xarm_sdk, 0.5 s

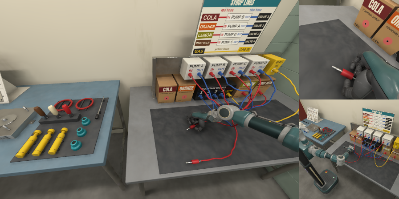R 496 -311 1, -14 21 -97, 92 40 -4, 17, tips 17 25 107, 17 70 108, 6 44 74, -10 40 66, -22 39 59. Base. Head -6 41. Camera 135 -12 565, 75 -8 -66, -10 -99 0
arm.set_servo_cartesian([496.3, -311.4, 1.3, -177.4, -14.1, 112.7])
arm.set_gripper_position(147)
arm.move_thumb(17.2, 25.0, 106.5)
arm.move_index(16.9, 69.5, 107.9)
arm.move_middle(6.4, 43.6, 74.1)
arm.move_ring(-9.7, 39.9, 65.7)
arm.move_little(-21.6, 39.2, 59.1)
base.move(0.0, 0.0, 0.0)
head.move(-5.9, 41.0)

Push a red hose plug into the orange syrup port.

arm.set_servo_cartesian([497.1, -311.4, -1.3, -177.4, -14.1, 112.7])
arm.set_gripper_position(148)
arm.move_thumb(17.2, 24.9, 106.6)
arm.move_index(16.7, 69.4, 107.9)
arm.move_middle(6.4, 43.7, 73.5)
arm.move_ring(-9.7, 40.6, 65.1)
arm.move_little(-21.5, 38.8, 59.4)
head.move(-5.9, 41.1)
